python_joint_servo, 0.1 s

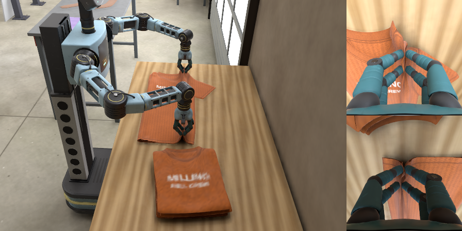R joints 73 53 -76 85 -100 89 32, 531 -302 65, 1 0 -100, -100 0 -1, 0, tips 18 -8 131, 19 8 131, -19 1 130, -19 -16 130. L joints 80 52 -85 84 -96 86 32, 535 298 65, 1 0 -100, 100 -1 1, 0, tips 18 9 131, 19 -7 131, -19 -7 131, -19 9 131. Torso joints 654. Base. Camera 501 -1464 1018, -1 80 -60, 100 3 3
right.servo_j([1.279, 0.917, -1.330, 1.487, -1.752, 1.556, 0.554])
right.gripper.move(0.000)
right.move_thumb(0.018, -0.008, 0.131)
right.move_index(0.019, 0.008, 0.131)
right.move_middle(-0.019, 0.001, 0.130)
right.move_ring(-0.019, -0.016, 0.130)
left.servo_j([1.388, 0.910, -1.482, 1.469, -1.681, 1.495, 0.551])
left.gripper.move(0.000)
left.move_thumb(0.018, 0.009, 0.131)
left.move_index(0.019, -0.007, 0.131)
left.move_middle(-0.019, -0.007, 0.131)
left.move_ring(-0.019, 0.009, 0.131)
torso.move(0.654)
base.move(0.000, 0.000, 0.000)

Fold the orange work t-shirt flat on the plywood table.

right.servo_j([1.301, 0.997, -1.306, 1.619, -1.716, 1.612, 0.604])
right.move_thumb(0.018, 0.022, 0.109)
right.move_index(0.019, -0.034, 0.095)
right.move_middle(-0.019, -0.036, 0.095)
right.move_ring(-0.019, 0.024, 0.101)
left.servo_j([1.419, 0.992, -1.460, 1.603, -1.655, 1.553, 0.600])
left.move_thumb(0.018, -0.021, 0.111)
left.move_index(0.019, 0.035, 0.095)
left.move_middle(-0.019, 0.035, 0.094)
left.move_ring(-0.019, -0.034, 0.095)
base.move(0.000, 0.000, -0.001)
